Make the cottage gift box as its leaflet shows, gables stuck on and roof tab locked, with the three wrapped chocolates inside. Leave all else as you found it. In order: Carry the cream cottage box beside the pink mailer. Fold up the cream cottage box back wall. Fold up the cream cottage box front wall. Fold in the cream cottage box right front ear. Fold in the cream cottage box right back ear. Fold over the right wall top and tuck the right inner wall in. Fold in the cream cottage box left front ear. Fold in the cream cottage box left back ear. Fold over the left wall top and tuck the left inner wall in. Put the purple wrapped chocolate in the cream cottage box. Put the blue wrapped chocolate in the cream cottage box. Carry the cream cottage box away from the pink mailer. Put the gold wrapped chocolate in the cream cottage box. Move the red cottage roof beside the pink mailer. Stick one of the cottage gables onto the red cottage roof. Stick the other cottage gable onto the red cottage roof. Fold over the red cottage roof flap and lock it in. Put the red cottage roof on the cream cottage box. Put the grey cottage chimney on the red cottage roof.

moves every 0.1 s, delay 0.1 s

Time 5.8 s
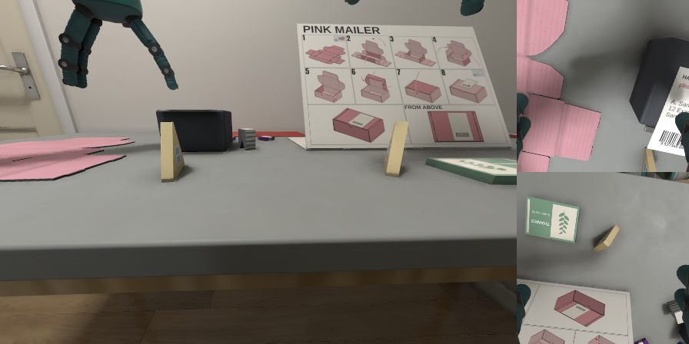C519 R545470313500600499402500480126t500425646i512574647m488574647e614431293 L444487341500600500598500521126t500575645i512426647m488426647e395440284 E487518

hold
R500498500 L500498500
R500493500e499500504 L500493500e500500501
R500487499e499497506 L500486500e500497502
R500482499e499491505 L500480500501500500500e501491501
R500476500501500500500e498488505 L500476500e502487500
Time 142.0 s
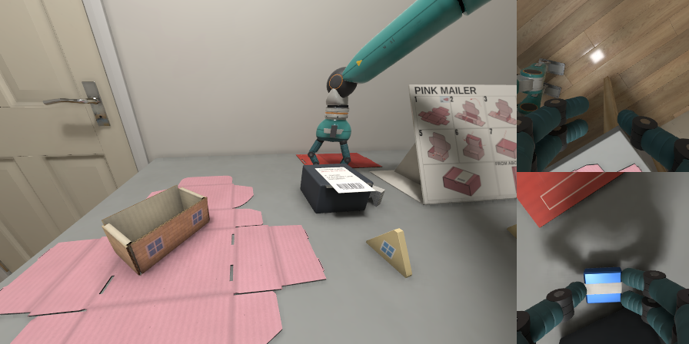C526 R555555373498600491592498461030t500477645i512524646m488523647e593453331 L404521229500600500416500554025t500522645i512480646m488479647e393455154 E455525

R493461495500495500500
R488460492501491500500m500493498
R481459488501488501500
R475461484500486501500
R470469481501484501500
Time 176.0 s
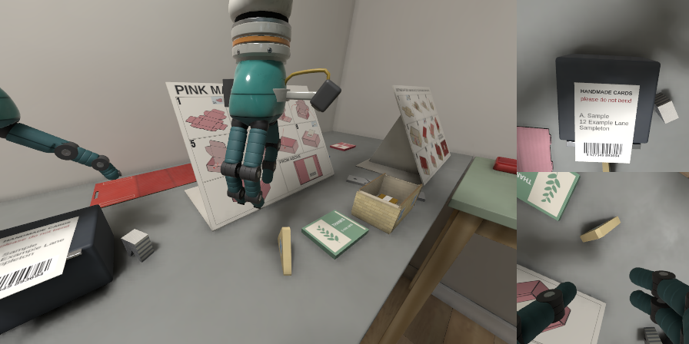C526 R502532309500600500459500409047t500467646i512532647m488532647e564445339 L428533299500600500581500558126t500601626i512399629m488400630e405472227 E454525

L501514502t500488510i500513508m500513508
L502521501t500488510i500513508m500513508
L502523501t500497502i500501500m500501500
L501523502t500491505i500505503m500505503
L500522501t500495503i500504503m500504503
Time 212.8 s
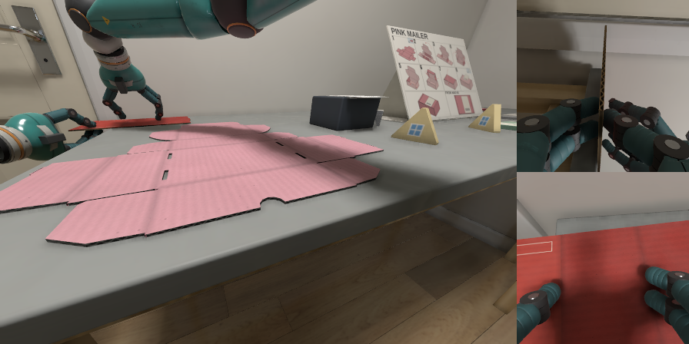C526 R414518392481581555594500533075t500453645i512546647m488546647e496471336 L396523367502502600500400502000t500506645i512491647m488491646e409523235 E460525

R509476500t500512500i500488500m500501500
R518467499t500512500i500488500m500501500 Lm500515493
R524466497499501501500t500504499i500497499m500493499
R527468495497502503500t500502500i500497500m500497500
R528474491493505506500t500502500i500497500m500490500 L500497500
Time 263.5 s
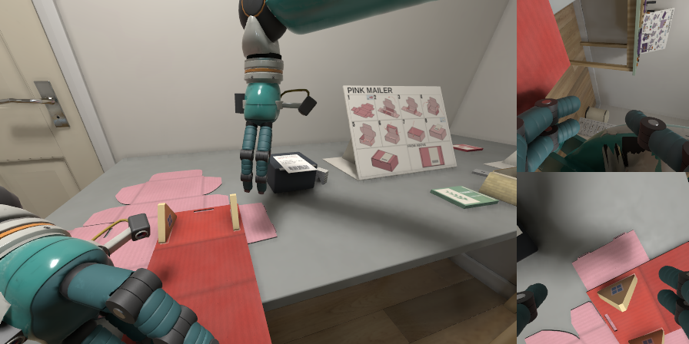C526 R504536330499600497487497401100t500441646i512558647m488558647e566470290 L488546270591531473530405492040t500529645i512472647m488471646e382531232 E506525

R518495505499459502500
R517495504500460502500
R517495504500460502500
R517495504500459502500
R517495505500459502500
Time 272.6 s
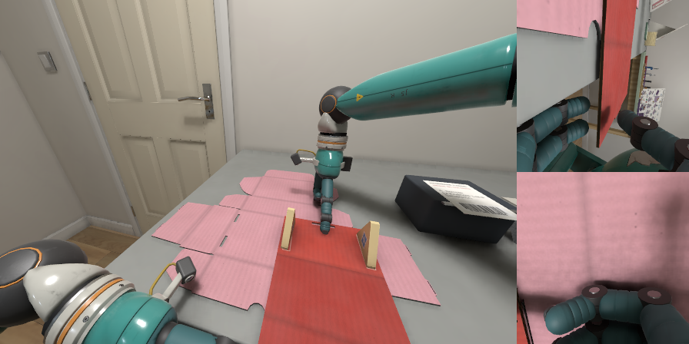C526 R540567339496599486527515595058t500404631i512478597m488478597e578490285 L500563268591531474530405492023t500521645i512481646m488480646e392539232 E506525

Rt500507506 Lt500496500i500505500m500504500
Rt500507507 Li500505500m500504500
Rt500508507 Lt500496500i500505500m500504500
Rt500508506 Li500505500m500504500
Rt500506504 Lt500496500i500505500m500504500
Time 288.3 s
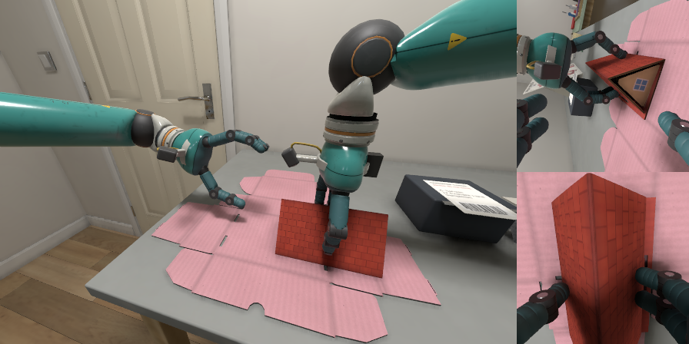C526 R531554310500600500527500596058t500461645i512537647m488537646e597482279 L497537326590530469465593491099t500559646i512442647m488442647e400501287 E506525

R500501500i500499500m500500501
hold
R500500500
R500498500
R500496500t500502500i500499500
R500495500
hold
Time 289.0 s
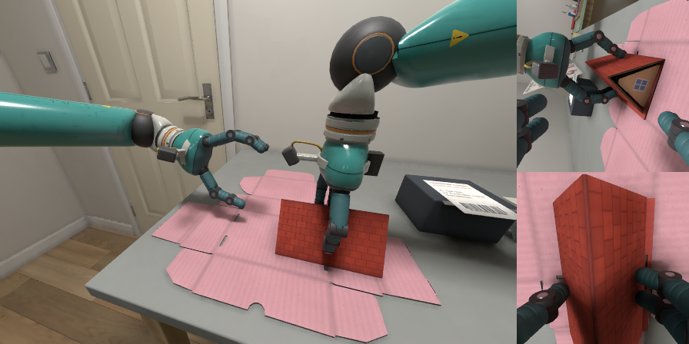C526 R530553310500600500527500596058t500462646i512537646m488537647e597482279 L497537326590530469465593491099t500559646i512442647m488442647e400501287 E506525

R500499501
Rm500499499 L500500500
hold
R500501500499500500500
R500502501497500501500i500500501m500499500
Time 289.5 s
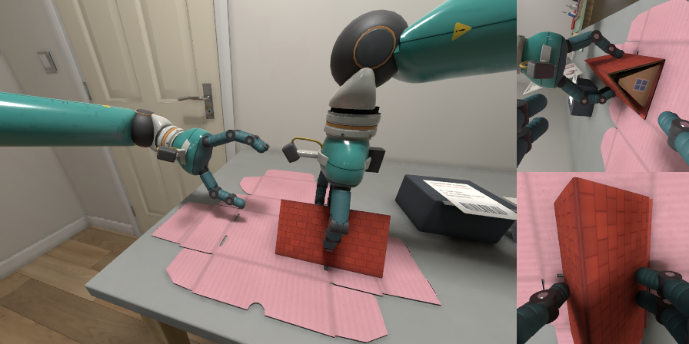C526 R531552310500600500527500596058t500462646i512537646m488537646e597481279 L497537326590530469465593491099t500559646i512442647m488442647e400501287 E506525

R500504502495500501500
R501505502494500502500
R501505502494500502500i500499500
R500504501m500498500
hold
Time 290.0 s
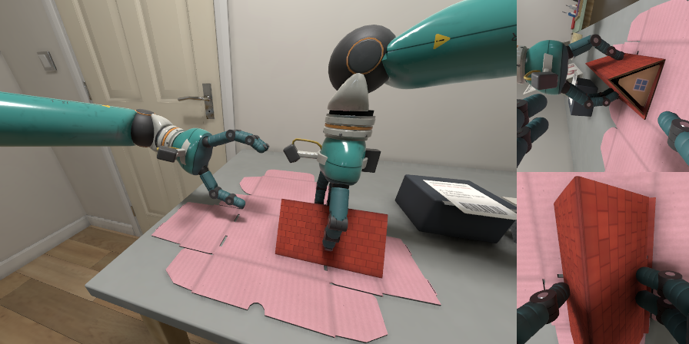C526 R531554311497600491527509596058t500462646i512538647m488537646e596483279 L497537326590530469465593491099t500559646i512442647m488442647e400501287 E506525

hold
R500501500i500498499
R500499500
R500497499
R501495499
R501496500i500499500
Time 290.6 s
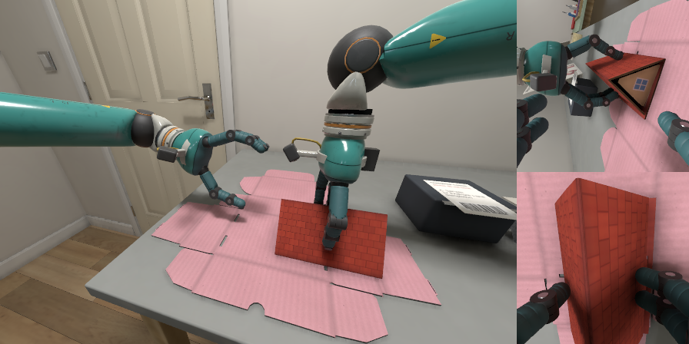C526 R531553311497600491527510596057t500462646i512537646m488537646e596483279 L497537326590530469465593491099t500559646i512442647m488442647e400501287 E506525

Rt500499500i500500501m500501500
Rt500499500m500501500
Ri500501500
R500499500t500496500i500504500m500504500
R500490500t500488500i500512500m500512500
R500479500t500480500i500520500m500520500
R500475501499504500500t500476500i500522500m500525500
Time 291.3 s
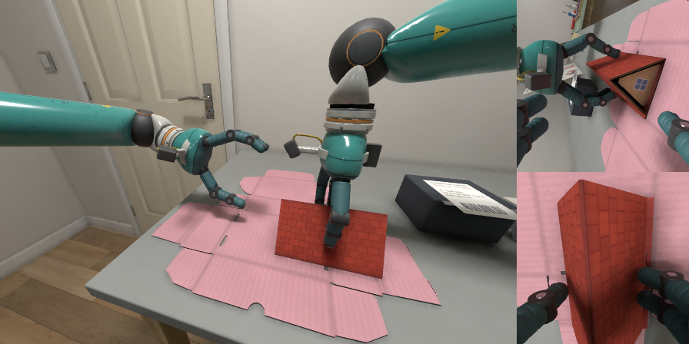C526 R531550311497600491527510596066t500458646i512541647m488541647e596481279 L497537326590530469465593491099t500559646i512442647m488442647e400501287 E506525

R500476502497508499500t500473499i500522500m500526500
R501482503495515499500t500482500m500517500e497488502
R501489505493522499500t500492500i500510500m500509500
R502497507491528497500t500497500i500507500m500503500
R502501508490531496500t500499500
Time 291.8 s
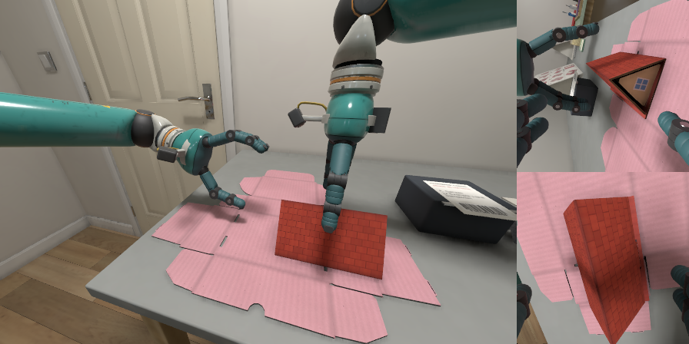C526 R531540312495599485548516587126t500426646i512570647m488573647e596475280 L497537326590530469465593491100t500559646i512442647m488442647e400501287 E506525

R502502508489533495500
R502503508489533494500
R502504508489533492500i500499500
R503503508488533491500
R502503508488532491500
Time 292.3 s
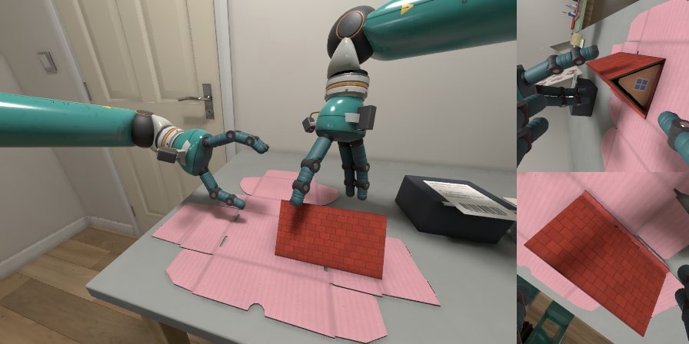C526 R532541316491595469590521538126t500425646i512574647m488574647e590477283 L497538326590530469465593491100t500559646i512442647m488442647e400501287 E506525

R502504508488531489500
R502504508487531488500
R502503507488529488500
R502502504493517492500
R501501502
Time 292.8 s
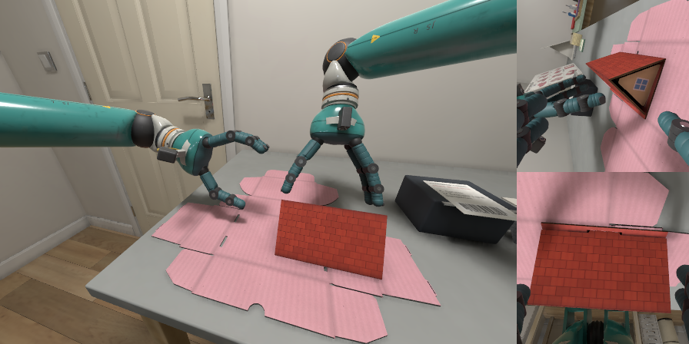C526 R533543320487587453597503478126t500425646i512574647m488574647e582479286 L497538326590530469465593491100t500559646i512442647m488442647e400501287 E506525

R500500500500501500500
hold
hold
Ri500501499
Rt500496497i500505497m500504497
Rt500487491i500515492m500514492
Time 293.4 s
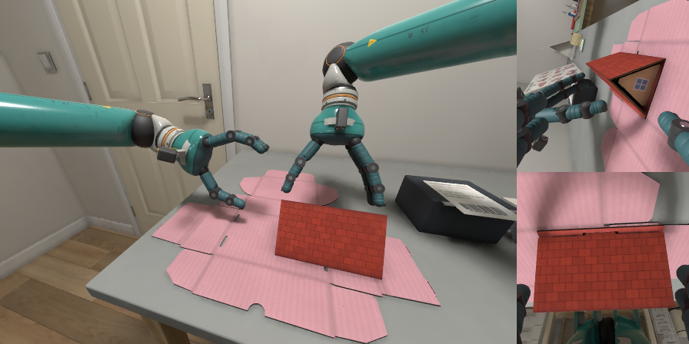C526 R534543320486587452596500473126t500425646i512574647m488574647e581480286 L497538326590530469465593491100t500559646i512442647m488442647e400501287 E506525

Rt500478484i500523486m500523486
Rt500478483i500523484m500523484
Rm500516488
hold
hold
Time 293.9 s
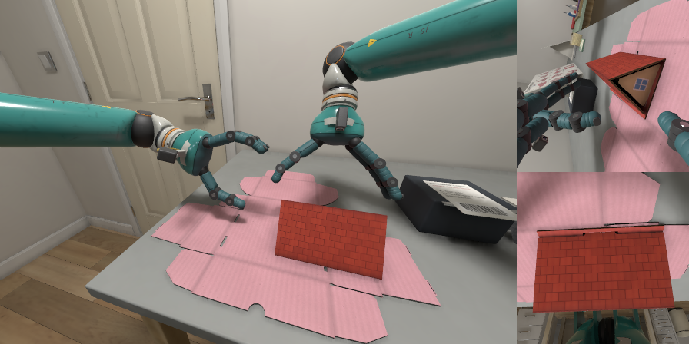C526 R534543320486587452596500473126t500401628i512599631m488599631e581480286 L497538326590530469465593491100t500559646i512442647m488442647e400501287 E506525

Rt500499499i500503498
R499502500
R498508498m500501499
R497515496
R497517494
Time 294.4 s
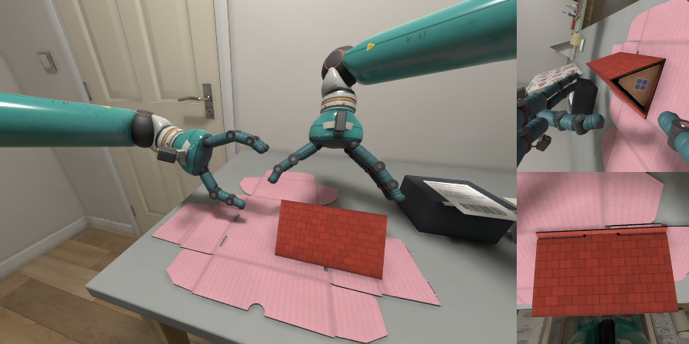C526 R533545320486587452596500473126t500398626i512603628m488601629e581480286 L497538326590530469465593491100t500559646i512442647m488442647e400501287 E506525

R497516493
R498514492
R498513493
R499511495
R499509495
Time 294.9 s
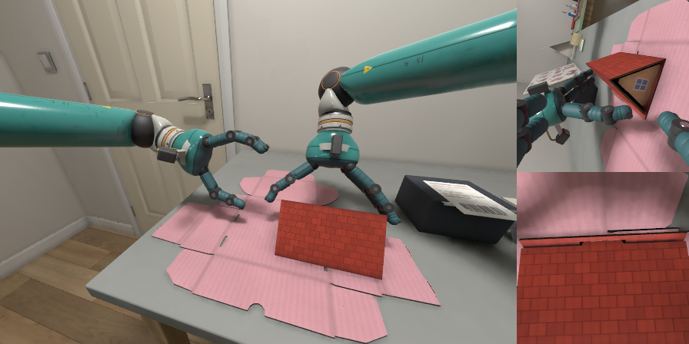C526 R532553316486587452596500473126t500398626i512603628m488601629e582485285 L497538326590530469465593491100t500559646i512442647m488442647e400501287 E506525

hold
hold
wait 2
Rt500504504i500495503m500495503
Rt500512511i500486509m500487509
Rt500512510m500487508
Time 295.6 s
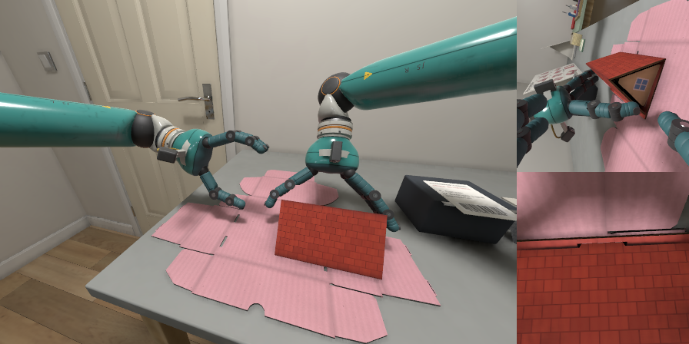C526 R531555315486587452596500473126t500399626i512601629m488600630e582486285 L497538326590530469465593491100t500559646i512442647m488442647e400501287 E506525

Rt500514510i500488508m500489507
Rt500514510i500490507m500491506
Rt500512508i500487508m500487508
Rt500498498i500487507m500499500
Rt500505502i500498501m500496502
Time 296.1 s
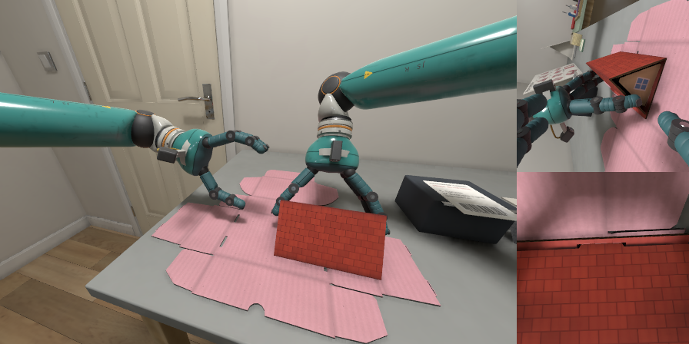C526 R531554315486587452596500473126t500414640i512585641m488588639e582486285 L497538326590530469465593491100t500559646i512442647m488442647e400501287 E506525

Rt500510505i500498501m500494503
Rt500515507i500496501m500493503
Ri500494502m500492504
Rt500512506i500493503
Rm500490505
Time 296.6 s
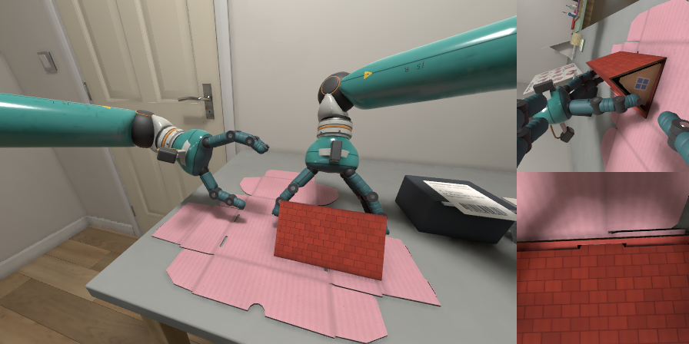C526 R531555315486587452596500473126t500415640i512585640m488587639e582486285 L497538326590530469465593491100t500559646i512442647m488442647e400501287 E506525

hold
hold
R500495500 L487496506508503507500t500494500i500504500m500504500
R500487499 L474492511516507515500t500486500i500511500m500512500
R501479498 L469489513518508518500i500511500
R502476495500499500500 L469491513517509519500i500511500m500512500
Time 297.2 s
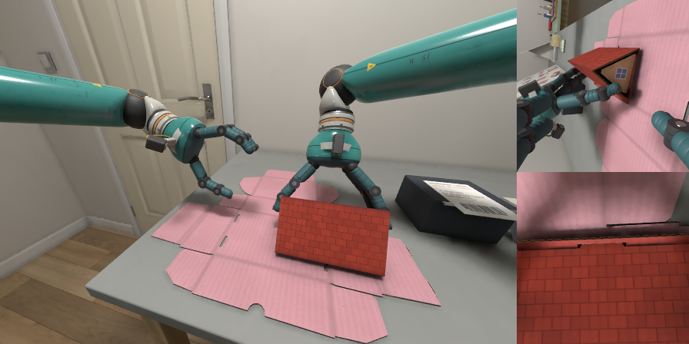C526 R532551315486587452596500473126t500415640i512585640m488587639e583484285 L490536329583547469453588508084t500550646i512449647m488449647e398494288 E506525

R505475490500497500500 L470491513517511519500i500512500m500512500
R509475484500495500500 L471491513516512519500t500497500i500512500m500512500
R514478476500493500500 L470492513515512519500t500495500i500512500m500511500
R517479469500492500500 L470491513514513519500t500493500i500505500m500505500
R519480465499491500500e529484486 L471491512513514519500t500489500i500505500m500504500
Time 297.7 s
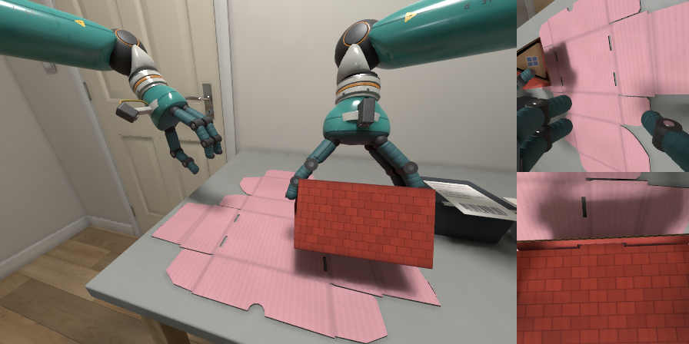C526 R536538306491587452598500481126t500415640i512585640m488587639e592477282 L472532337554581475432559544059t500543646i512466647m488466647e396477291 E506525

R519482467499491500500 L471491512511514519500t500497499i500503499m500503499
R512489479 L471492513510515520500t500491498i500510498m500510498
L472493513509516520500t500499500i500501500m500501500
R500500500 L472493513508516520500t500492499i500504499m500504499
L471493513506516521500t500499501i500497501m500496501
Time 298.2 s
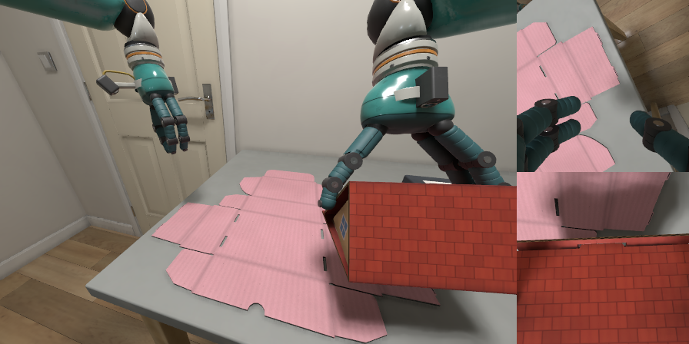C526 R543532294495587451600500490126t500415640i512585640m488587639e603472276 L455528345515598483434522572044t500533645i512472646m488472646e401466294 E506525

L471493512505516521500i500497501
L472493512504516521500m500497501
L471493513503516521500
L473494512501515520500
L484496507500509513500
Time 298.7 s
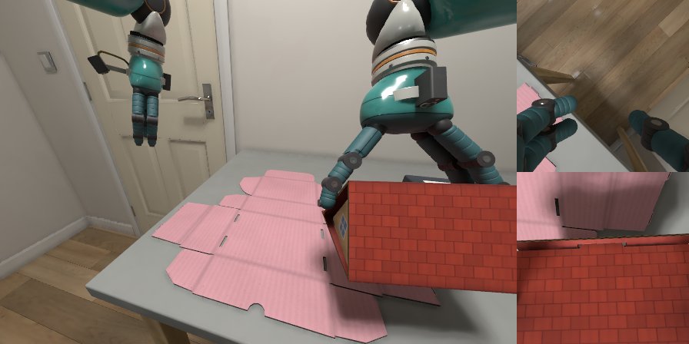C526 R543532294495587451600500490126t500415640i512585640m488587639e603472276 L438524352472596494457493590045t500532646i512469647m488469647e407460297 E506525

L495499502500503505500
hold
Rt500510505
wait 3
L500501500
hold
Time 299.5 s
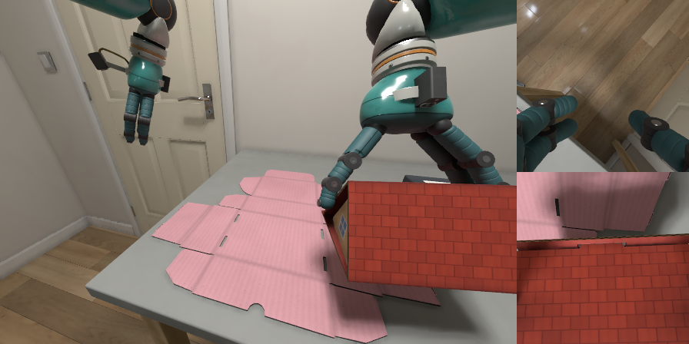C526 R543532294495587451600500490126t500415640i512584640m488587639e603472276 L436523353465593495462490592045t500532646i512469647m488469647e410459298 E506525

hold
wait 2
B500498499
B499496499
B499493499
B499491499
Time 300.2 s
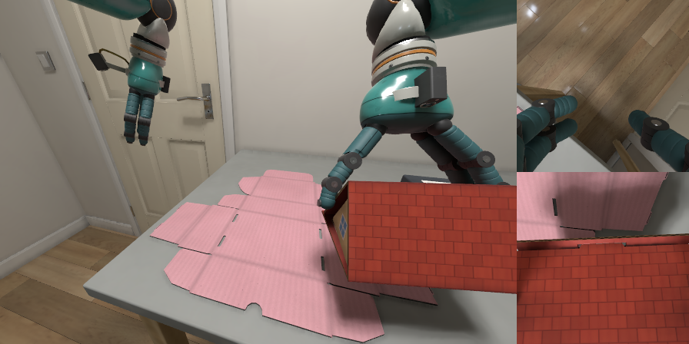C526 R543532294495587450600500490126t500415640i512584640m488587639e602472276 L436523353465593495462490592045t500532646i512469647m488469647e409459298 E506525

L501500500 B499489498
B499487498
B499485498
B499483498
B498481497
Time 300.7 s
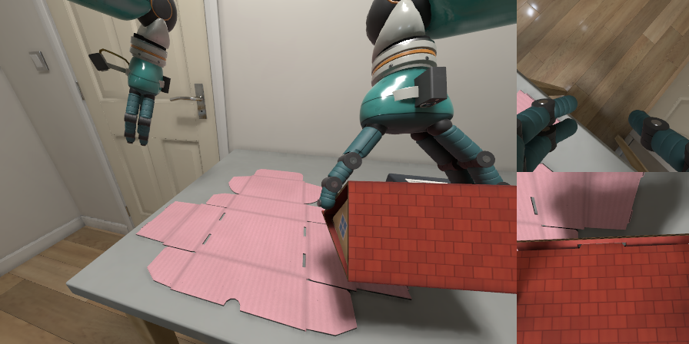C526 R543532294495587451600500490126t500415640i512584640m488587639e602472277 L436523353465593495462490592045t500532646i512469647m488469647e409459298 E506525

B498479496
B498478496
B498476496
B498474496
B498472496
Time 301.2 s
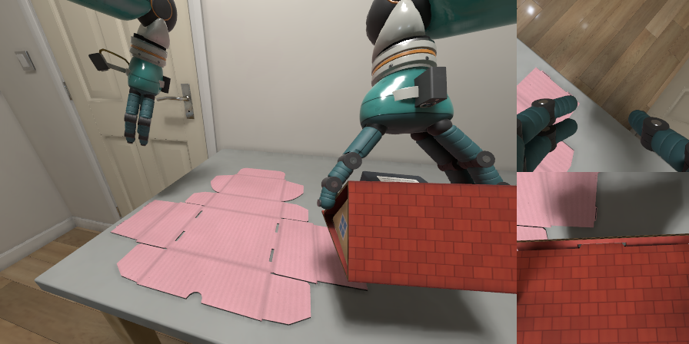C526 R543532294495587451600500490126t500415640i512584640m488587639e601472277 L436523353465593495462490592045t500532646i512469647m488469647e408459298 E506525

B497470496
Rm500489505 B497469495
B497468495
B497467495
L500500500 B497466495
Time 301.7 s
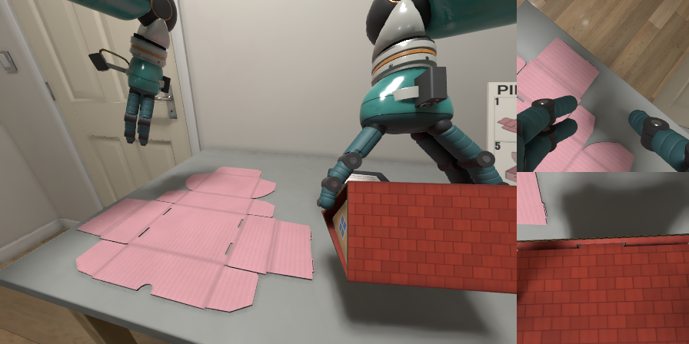C526 R543532294495587451600500490126t500415640i512584641m488586639e601472277 L436523353465593495462490592045t500532646i512469647m488469647e408459298 E506525

B497464494
B496463494
B496463494
B496462494
B497461494
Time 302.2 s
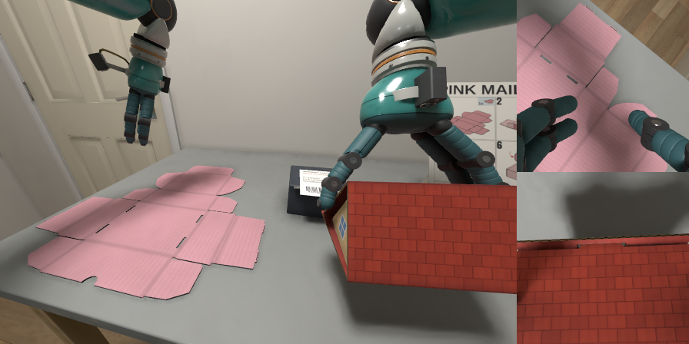C526 R543532294495587451600500490126t500415640i512584641m488586639e600472277 L436523353465593495462490592045t500532646i512469647m488469647e407459298 E506525

B497461494
B496460494
B496460494
B496460494
B496460494
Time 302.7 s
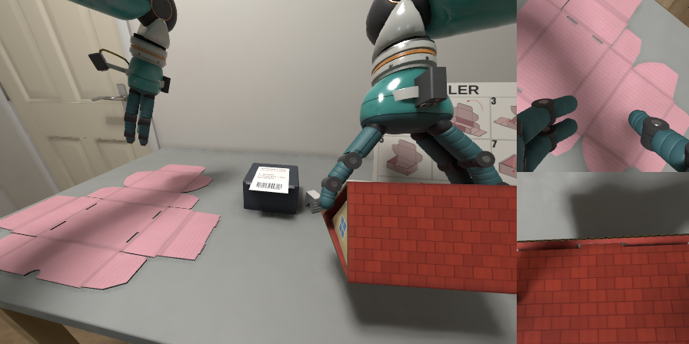C526 R543532294495587451600500490126t500415640i512584641m488586639e600472277 L436523353465593495462490592045t500532646i512469647m488469647e407459298 E506525

B496460493
B497460493
B497461494
B496461494
R500500500500499500500 B496462494
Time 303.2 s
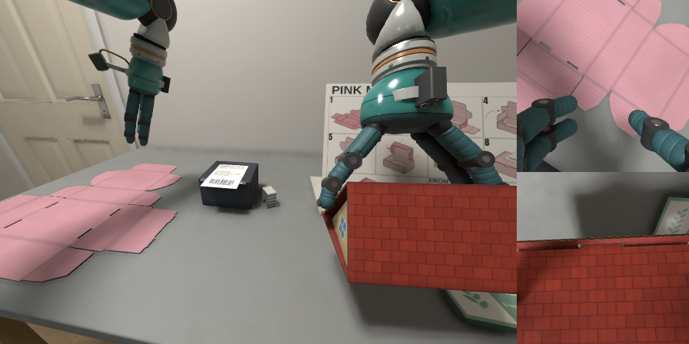C526 R543532294495587451600500490126t500415640i512584641m488586639e600472277 L436523353465593495462490592045t500532646i512469647m488469647e407459298 E506525

B497463494
B497463494
B497464495
B497465495
B497466495
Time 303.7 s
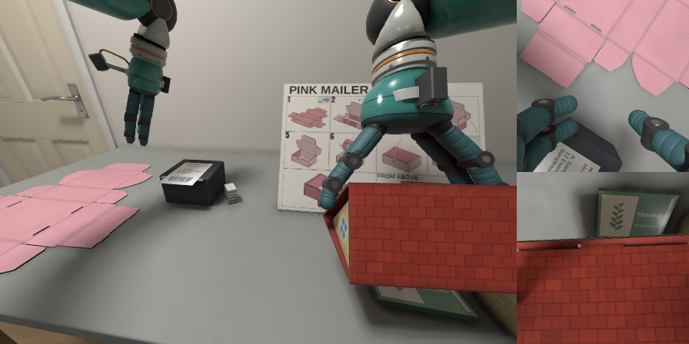C526 R543532294495587450600500491126t500415640i512584641m488585639e600472277 L436523353465593495462490592045t500532646i512469647m488469647e407459298 E506525

B497468495
B497469495
B497470495
B497472495
B497474496
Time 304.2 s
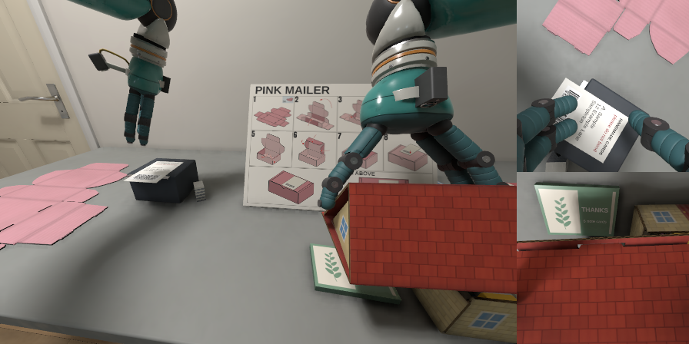C526 R543532294495587451600500491126t500415640i512584641m488585639e601472277 L436523353465593495462490592045t500532646i512469647m488469647e408459298 E506525

R499500500 B498476496
B498477497
B498479497
B498481497
B499483497
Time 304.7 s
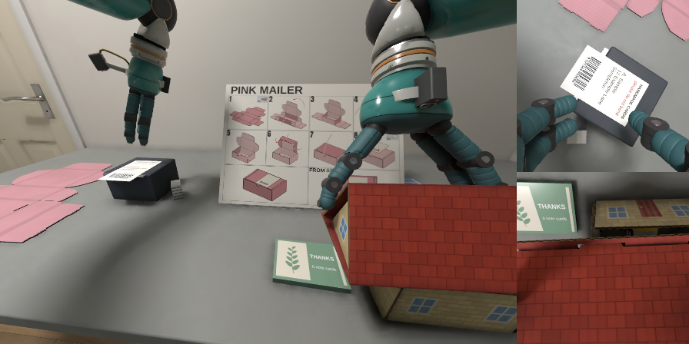C526 R543532294495587451600500491126t500415640i512584641m488585639e601472277 L436523353465593495462490592045t500532646i512469647m488469647e408459298 E506525

B499484498
B499486498
B499489498
B499492498
B499494499
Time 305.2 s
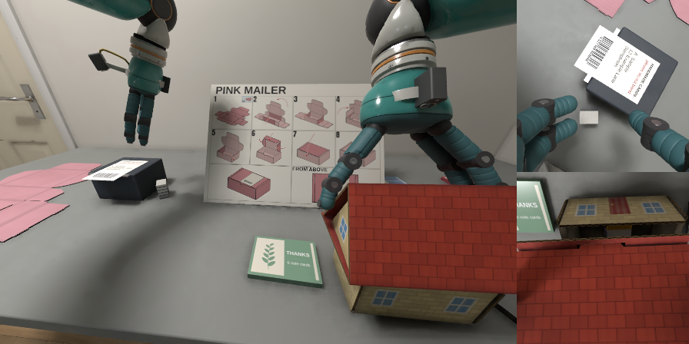C526 R543532294495587451600500491126t500415640i512584641m488585639e602472277 L436523353465593495462490592045t500532646i512469647m488469647e409459298 E506525

B500495500
hold
hold
hold
hold
